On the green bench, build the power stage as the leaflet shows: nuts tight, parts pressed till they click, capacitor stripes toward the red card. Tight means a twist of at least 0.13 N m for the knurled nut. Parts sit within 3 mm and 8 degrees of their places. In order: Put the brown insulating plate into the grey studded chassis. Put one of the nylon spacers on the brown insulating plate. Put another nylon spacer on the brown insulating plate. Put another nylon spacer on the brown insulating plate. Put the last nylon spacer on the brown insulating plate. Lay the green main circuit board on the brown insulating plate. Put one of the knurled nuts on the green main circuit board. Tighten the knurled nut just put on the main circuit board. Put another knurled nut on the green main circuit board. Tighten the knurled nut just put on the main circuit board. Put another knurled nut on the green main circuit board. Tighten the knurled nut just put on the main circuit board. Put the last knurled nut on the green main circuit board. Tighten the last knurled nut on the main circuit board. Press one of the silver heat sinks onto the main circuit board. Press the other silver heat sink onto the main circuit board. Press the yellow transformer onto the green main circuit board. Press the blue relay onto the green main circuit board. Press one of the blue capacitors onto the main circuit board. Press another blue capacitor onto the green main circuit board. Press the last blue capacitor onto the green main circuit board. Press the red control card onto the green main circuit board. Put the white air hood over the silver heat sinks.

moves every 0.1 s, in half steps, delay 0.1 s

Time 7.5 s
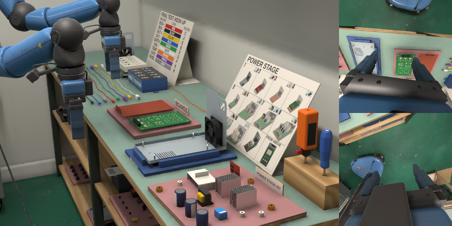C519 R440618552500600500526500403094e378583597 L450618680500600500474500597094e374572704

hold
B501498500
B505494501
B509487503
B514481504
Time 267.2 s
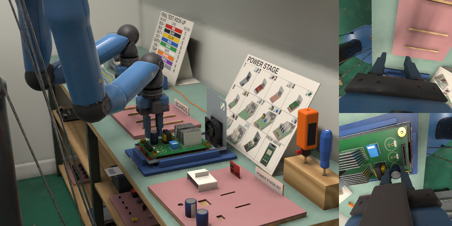C519 R483661648500600500407500464029e446609577 L463647695500600500593500536050e395611659

R500500500
hold
hold
R500500500500500500510
R500500500500500500506
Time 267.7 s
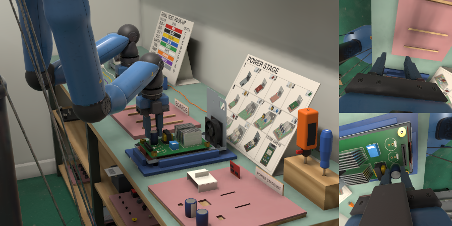C519 R483661648500600500407500464029e446609577 L463647695500600500593500536050e395611659

hold
hold
R503498500
R501482498
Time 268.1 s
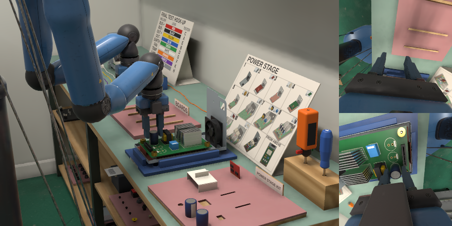C519 R482661648500600500407500464035e446609577 L463647695500600500593500536050e395611659

R501464496
R505464474500490500500
R513476444500480500500
R523488411500468500500
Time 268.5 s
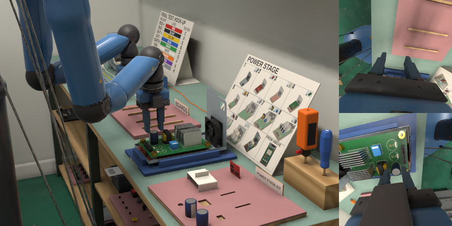C519 R484654644500600500409500459035e445610573 L463647695500600500593500536050e395611659

R530496389500458500509
R528502381498450499500
R530502379498444499500
R530500379498440499500
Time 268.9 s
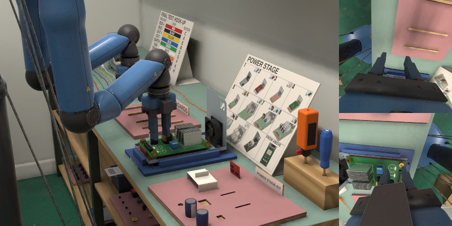C519 R490653619500600501427500431036e436611559 L463647695500600500593500536050e395611659

R530500379498438499500
R531502378498438499500
R532502379498436499500
R532500379498436499500
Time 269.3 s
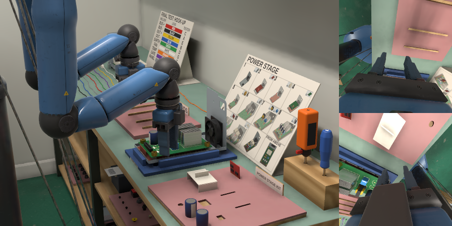C519 R496653596500600501461501408044e428611555 L463647695500600500593500536050e395611659

R531500378496438499500
R532502376496442499500
R532504379498446499500
R529514386498450499500
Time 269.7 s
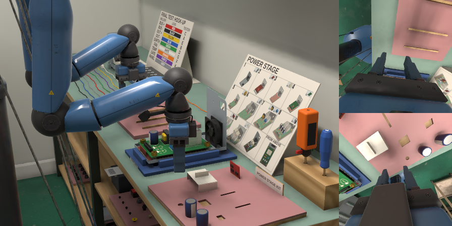C519 R502653569500600501507501400044e425610559 L463647695500600500593500536050e395611659

R527526399496458499500
R515540434496470499500
R509544469498482499500
R503528490498492499500
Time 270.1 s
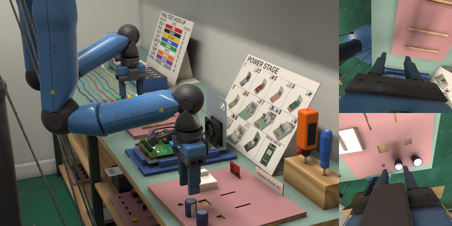C519 R507659548500600501538501408044e430611562 L463647695500600500593500536050e395611659

hold
hold
hold
R501512498
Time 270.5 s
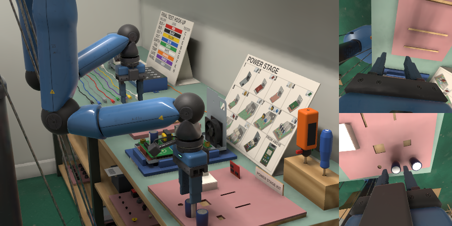C519 R508662547500600500541500409044e429611562 L463647695500600500593500536050e395611659

R501524498
R501526498
R500522500500500500473
R500512500
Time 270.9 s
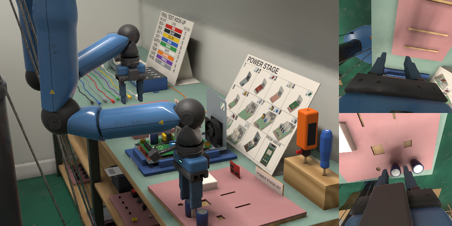C519 R508667547500600500541500409044e429611562 L463647695500600500593500536050e395611659

R500504500
hold
hold
hold
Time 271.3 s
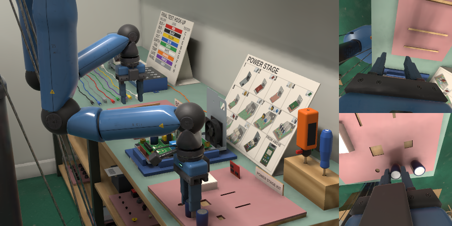C519 R508668547500600500541500409029e429611562 L463647695500600500593500536050e395611659

R500498500
R500490500
R500478503
R497460513500508500500
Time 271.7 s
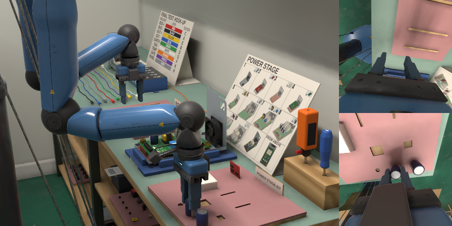C519 R508667547500600500541500409029e429611562 L463647695500600500593500536050e395611659

R494446528500520500500
R485448559499532502500
R476458590500542500500
R474472606502550501500
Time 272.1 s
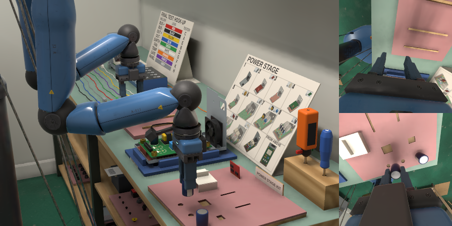C519 R505655560501600499519499402029e426610560 L463647695500600500593500536050e395611659

R472486612502556501500
R472494615503560500500
R472498615503562500500
R473500618503564500500
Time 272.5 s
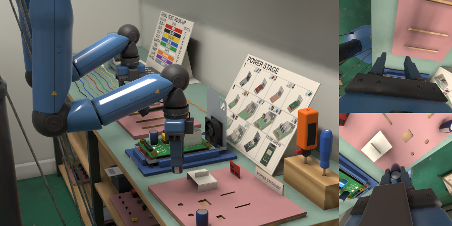C519 R500653581501600499480499402029e425610557 L463647695500600500593500536050e395611659

R473502618503564500500
R471502617504564501500
R474500616503562502500
R474500616502560501500
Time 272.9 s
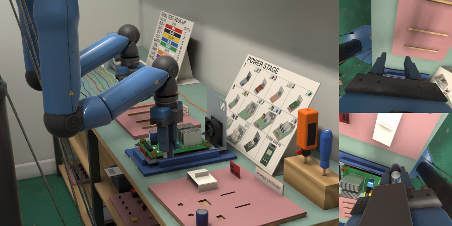C519 R493653607500600499437500423029e432611556 L463647695500600500593500536050e395611659

R472500615502556501500
R473506611503548500500
R476512600503540500500
R482520572502530501500
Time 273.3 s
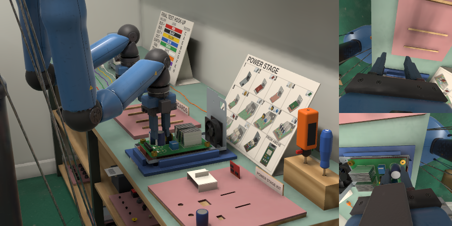C519 R487655634500600500410500456029e443611569 L463647695500600500593500536050e395611659

R490524543502520501500
R497516520
hold
R500500500
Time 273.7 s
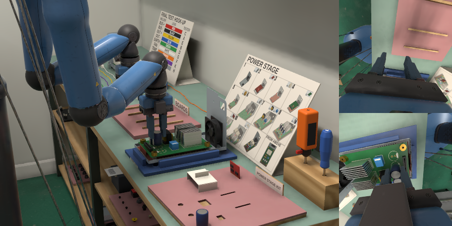C519 R486658640500600500407500465029e445610572 L463647695500600500593500536050e395611659

hold
hold
R499504502
R500508500
R500508500
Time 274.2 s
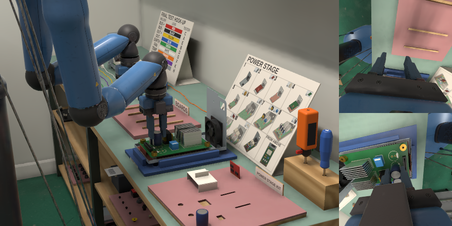C519 R486659640500600500407500464029e445610572 L463647695500600500593500536050e395611659

R500506500
R500506500
R500508500
R500508500
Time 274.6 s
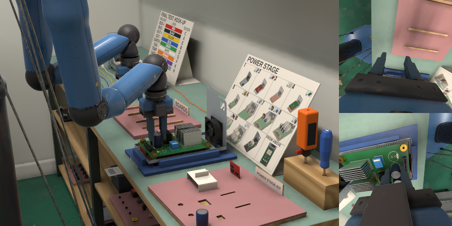C519 R486660640500600500407500464029e445610572 L463647695500600500593500536050e395611659

R500510500
R500514500
R500518500
R500520500
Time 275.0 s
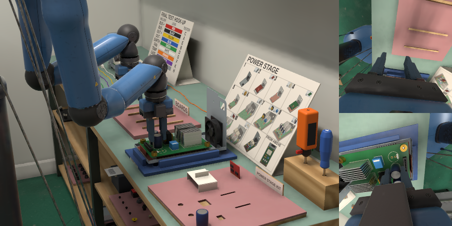C519 R486661640500600500407500464029e445610572 L463647695500600500593500536050e395611659

R500522500
hold
R500520500
R500512500
R500502500
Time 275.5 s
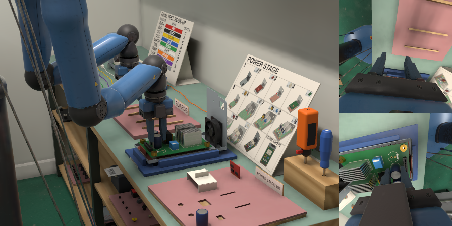C519 R485661640500600500407500464029e445610572 L463647695500600500593500536050e395611659

R500500500
hold
hold
R500500500500500500510
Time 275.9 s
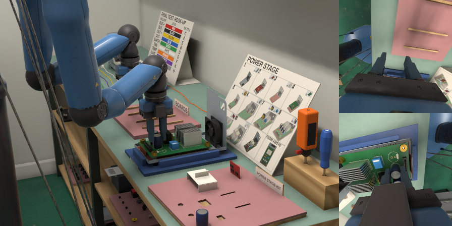C519 R486661640500600500407500464029e444610572 L463647695500600500593500536050e395611659

R500500500500500500506
hold
hold
hold
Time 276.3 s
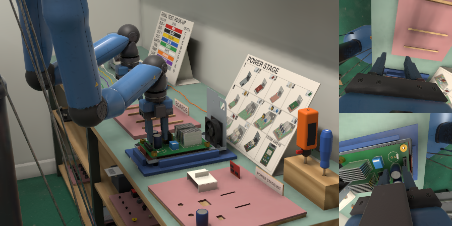C519 R486661640500600500407500464039e444610572 L463647695500600500593500536050e395611659

hold
R500496500
R500480500
R501466496
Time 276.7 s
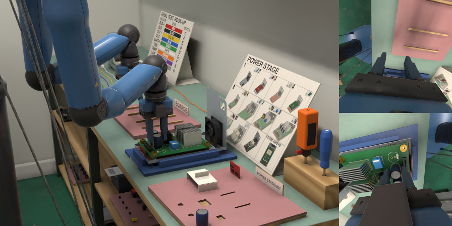C519 R485661640500600500407500464035e444610572 L463647695500600500593500536050e395611659

R508468473500492500500
R516476447500482500500
R522488419500472500500
R526496397500464500509
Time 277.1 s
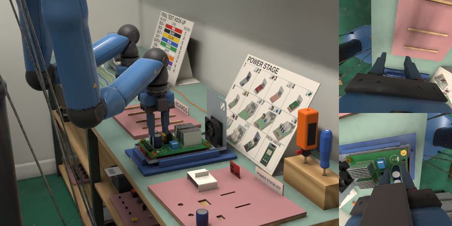C519 R488654632500600501410501455035e442611566 L463647695500600500593500536050e395611659

R528498388497458500500
R529500386498452499500
R532502386498448499500
R532500386498446499500
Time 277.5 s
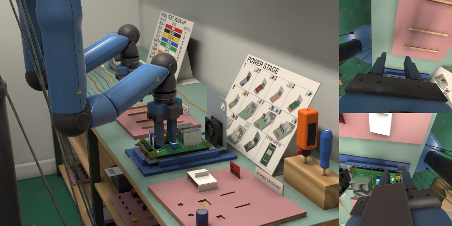C519 R494654607500600501431500428044e433611557 L463647695500600500593500536050e395611659

R532500386498444499500
R530500385498444499500
R530500385498444499500
R532502383496444499500
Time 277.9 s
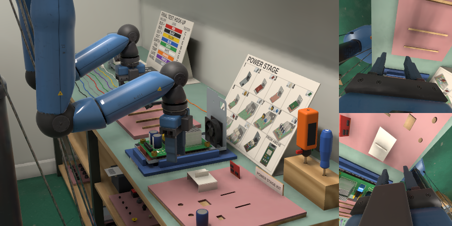C519 R500653585500600501462501408044e427610556 L463647695500600500593500536050e395611659

R533502384496444499500
R532500386498446499500
R533500384498448499500
R532502386496452499500
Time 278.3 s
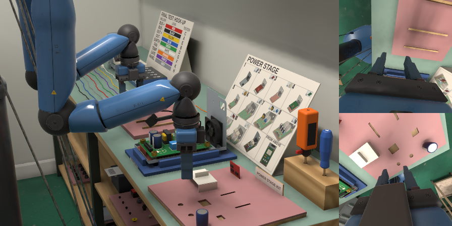C519 R507653559500600501503501400044e429611561 L463647695500600500593500536050e395611659

R529514393496460499500
R527528409497466500500
R517538442497474500500
R507540475498484499500
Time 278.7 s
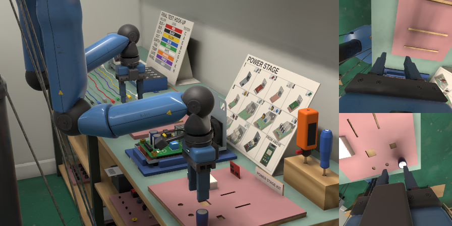C519 R514658535500600501537501407044e439611560 L463647695500600500593500536050e395611659

R503526492498492499500
R501508498
hold
hold
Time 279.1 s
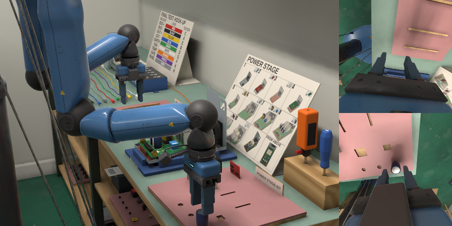C519 R514662533500600500542500409044e439611560 L463647695500600500593500536050e395611659

R501512498
R501524498
R500526500
R500522500500500500473
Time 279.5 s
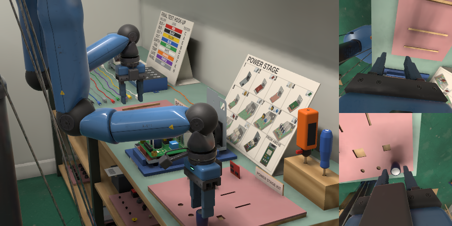C519 R514665533500600500542500409044e439611560 L463647695500600500593500536050e395611659

R500512500
R500504500
hold
hold
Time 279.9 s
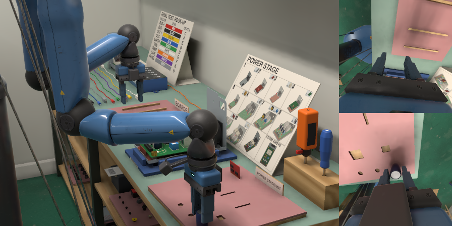C519 R514668533500600500542500409030e439611560 L463647695500600500593500536050e395611659

hold
R500498500
R500490500
R500478503
R496460515500492500500
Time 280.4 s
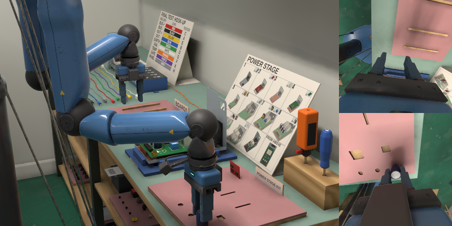C519 R514668533500600500542500409029e439611560 L463647695500600500593500536050e395611659

R490446533500482500500
R482452567500470500500
R475468599500460500500
R470484615502454501500
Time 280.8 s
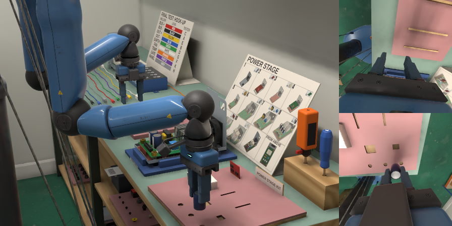C519 R512658541500600499554499416029e435611561 L463647695500600500593500536050e395611659

R467496618502450501500
R469502620502446501500
R469502620502442501500
R469500620503442500500
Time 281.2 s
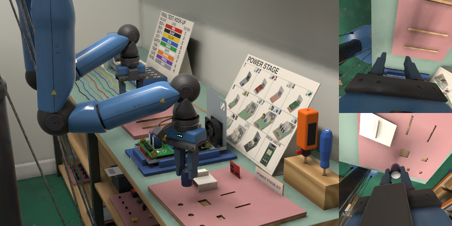C519 R506656567500600499581499442029e427611559 L463647695500600500593500536050e395611659

R469500620503442500500
R468502621502442501500
R469502622502442501500
R470500621503446502500
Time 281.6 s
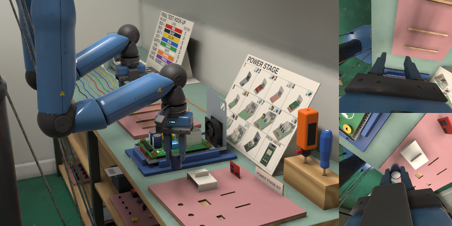C519 R498656597501600499599499488029e432611556 L463647695500600500593500536050e395611659

R469500620503450502500
R470500615502454501500
R471502607502462501500
R479510580502474501500
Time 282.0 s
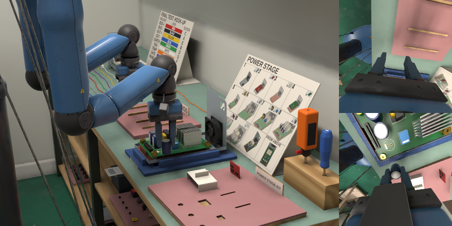C519 R492656620500600499598500521029e439611562 L463647695500600500593500536050e395611659

R488516551502482501500
R493512525
hold
R500500500
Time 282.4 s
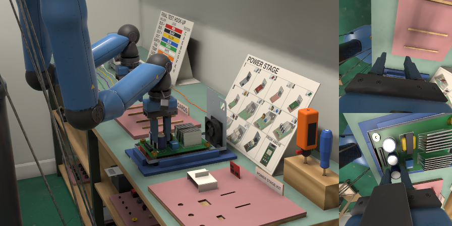C519 R489658632500600500594500535029e443611568 L463647695500600500593500536050e395611659

hold
hold
R500504500
R500506500
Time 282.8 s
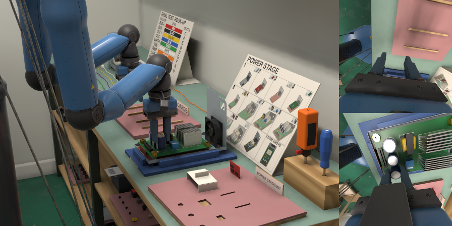C519 R489659632500600500594500535029e443611568 L463647695500600500593500536050e395611659

R500508500
R500506500
R500506500
R500508500
